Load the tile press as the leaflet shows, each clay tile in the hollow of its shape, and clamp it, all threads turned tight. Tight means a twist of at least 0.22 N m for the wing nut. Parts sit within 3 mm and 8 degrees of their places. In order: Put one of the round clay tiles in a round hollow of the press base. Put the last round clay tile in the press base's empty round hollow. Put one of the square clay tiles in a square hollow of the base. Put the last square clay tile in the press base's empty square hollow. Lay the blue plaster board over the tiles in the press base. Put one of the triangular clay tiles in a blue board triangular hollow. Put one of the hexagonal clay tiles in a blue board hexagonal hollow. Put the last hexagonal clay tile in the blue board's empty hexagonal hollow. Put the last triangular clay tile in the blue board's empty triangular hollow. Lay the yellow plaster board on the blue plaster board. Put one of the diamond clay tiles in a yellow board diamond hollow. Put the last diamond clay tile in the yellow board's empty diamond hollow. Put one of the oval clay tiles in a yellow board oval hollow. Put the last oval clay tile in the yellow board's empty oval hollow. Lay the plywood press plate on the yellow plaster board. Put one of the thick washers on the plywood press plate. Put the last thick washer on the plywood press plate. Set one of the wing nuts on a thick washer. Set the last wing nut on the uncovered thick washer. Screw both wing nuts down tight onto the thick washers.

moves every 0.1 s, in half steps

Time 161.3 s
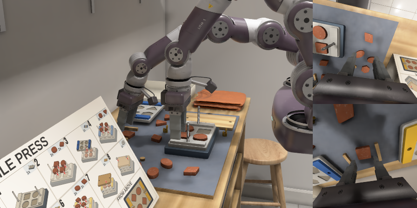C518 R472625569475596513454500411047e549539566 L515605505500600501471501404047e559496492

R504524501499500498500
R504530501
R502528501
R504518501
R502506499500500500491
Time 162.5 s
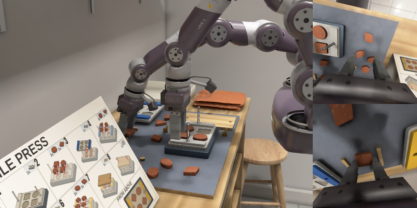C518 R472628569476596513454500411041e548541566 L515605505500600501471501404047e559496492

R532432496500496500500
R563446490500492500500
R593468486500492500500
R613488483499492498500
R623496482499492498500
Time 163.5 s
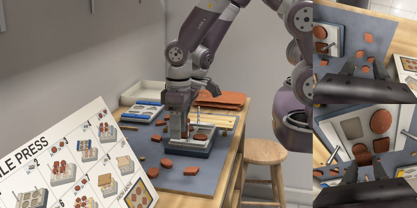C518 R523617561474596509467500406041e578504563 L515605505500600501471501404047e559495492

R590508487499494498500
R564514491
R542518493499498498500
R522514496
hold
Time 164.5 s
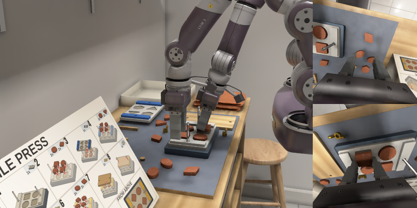C518 R538622558475596509471501404041e585505562 L515605505500600501471501404047e559496492

R502514499
R502510499
R502504499500500500506
hold
hold
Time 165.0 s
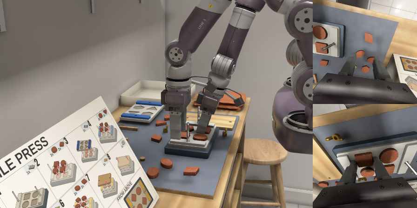C518 R538624558475596509471501404047e584507561 L515605505500600501471501404047e559496492

hold
R500496500
R500484500
R501464502
R497432505
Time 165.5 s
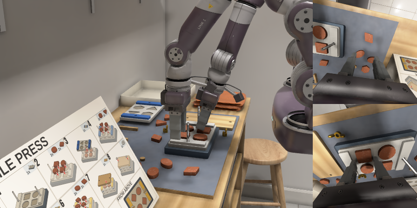C518 R538619558475596509471501404047e585504562 L515605505500600501471501404047e559496492

R490412511499500498500
R475412521
R453424535499500496495
R431454551499500496500
R412478565499500496500
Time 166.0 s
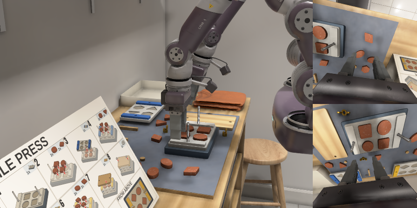C518 R525601567477597507471500404042e588494567 L515605505500600501471501404047e559496492

R403492573
R402498575499502498500
R402500575501502498500
R403500573501502498500
R412510567
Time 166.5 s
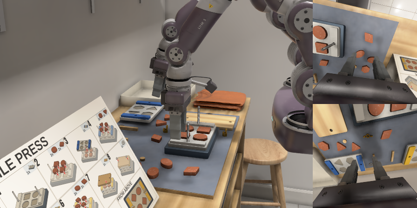C518 R499601586481598506470500405042e570505576 L515605506500600501471501404047e559496492

R422524558500500500500
R435540550500500500500
R443552544
R452562537
R459564532
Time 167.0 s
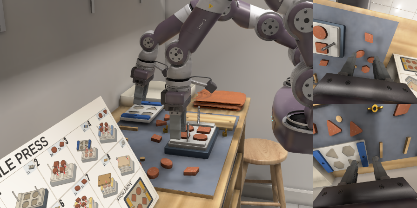C518 R483614598482598506470500404042e556524583 L515605506500600501471501404047e559496492

R469554525
R479538516
R490520509500500500500
hold
hold
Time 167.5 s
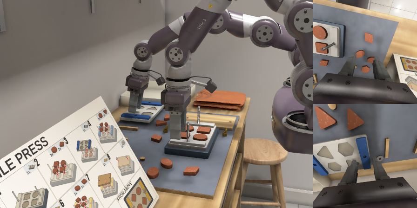C518 R479621601483598505470500404042e551534586 L515605506500600501471501404047e559496492

hold
hold
R502498499
R501498498
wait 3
R502510499
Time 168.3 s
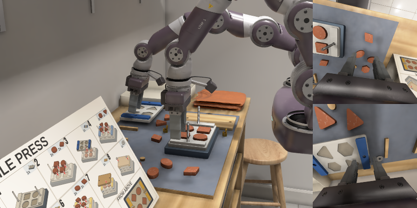C518 R479621600482598506470500404042e551534586 L515605506500600501471501404047e559496492

R502522499501502502500
R502526499
R502524499
R502516499
R502506499500500500460
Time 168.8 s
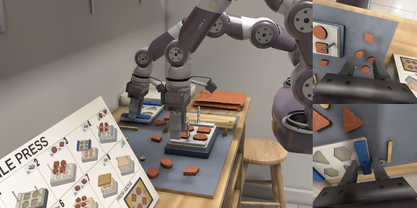C518 R479627600482598506470500405042e550538586 L515605506500600501471501404047e559496492

R502500499500500500460
R502498501500500500472
hold
R502496501 L501498498
R502482499 L499498490
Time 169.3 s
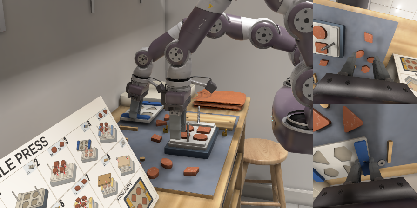C518 R479627600482598506470500405026e550538586 L515605505500600501471501404047e559496492

R505462497 L496498478
R518438475 L491498459
R536424449 L488498447
R546416432 L490498453
R551416427 L494498469
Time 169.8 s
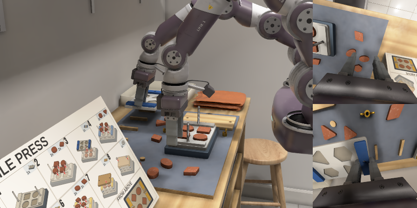C518 R486610589481598506469500405026e556522581 L512605495500600502471502404047e558496487

R557428419 L496500485
R561442409
R566462404 L502498499
R569478401
R569492399
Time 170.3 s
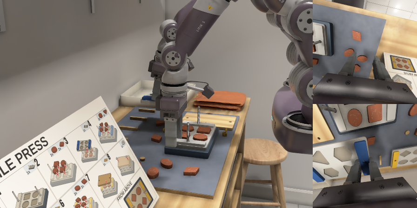C518 R502599565481598506469500405026e570505568 L511605494500600501471501404047e557496487

R565496402
R558500414
R548502430
R544504439
R540504446
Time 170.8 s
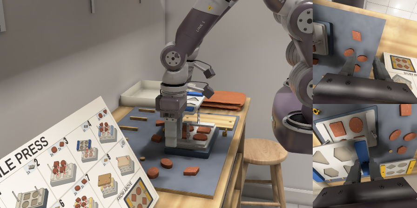C518 R515600545482598506469500405026e578501558 L511605494500600501471501404047e557496487

R540504446
R538504447
R532506456
R525504469
R514500484
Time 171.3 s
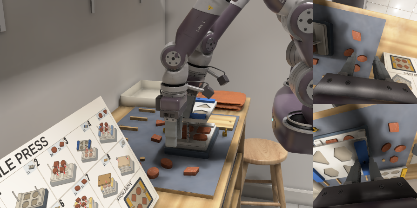C518 R523602533482598506469500405026e581500552 L511605493500600501471501404047e557496487

R507498494
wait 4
R503496503
L503498503
hold
L502498501
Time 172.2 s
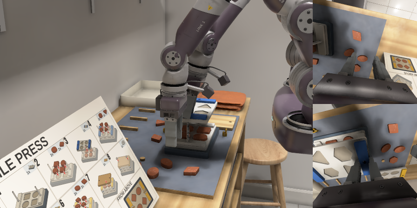C518 R523602533482598506470500405026e582500552 L511605494500600501471501404047e557496487

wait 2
R503500503
R503504503504500501500
R503508503
R502508501
R502508501
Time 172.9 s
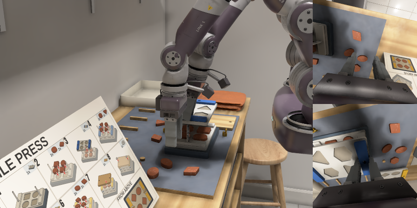C518 R523604533481598507470501405026e581501551 L511605494500600501471501404047e557496487

R502508501
R502506501
R502502501
hold
hold
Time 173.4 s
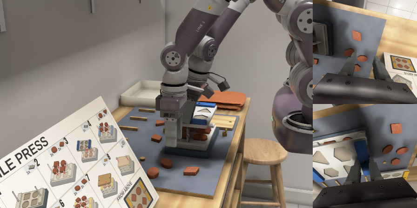C518 R523606533481598507470501405026e580502551 L511605494500600501471501404047e557496487

R502514501
R502534501
R502548501
R502552501
R502540501
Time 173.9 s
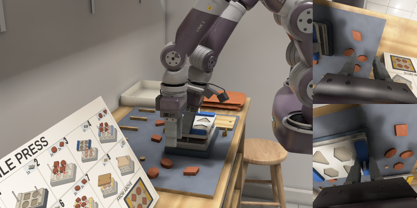C518 R523616533481598507470501405026e575507549 L511605494500600501471501404047e557496487

R504526501
R504512501
R502504501500500500510
hold
hold
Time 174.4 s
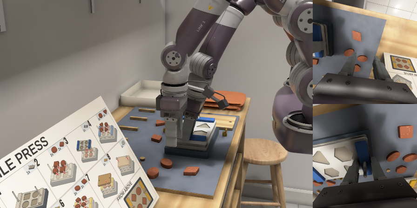C518 R523620533481598507470501405036e574509548 L511605494500600501471501404047e557496487

hold
R502498501
R502484501
R503462503 L501496504
R507430513498500499500 L501494520501502502500
